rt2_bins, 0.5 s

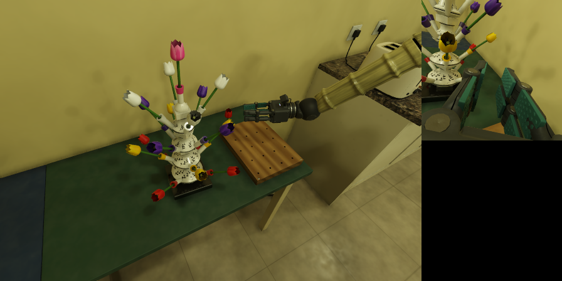R 866 -227 199, 60 79 -13, 79 -61 -4, 26. Base. Camera 438 276 706, 55 -42 -72, -58 -82 3

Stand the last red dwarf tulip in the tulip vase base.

0 165 107 50 116 133 70 197 128 128 128
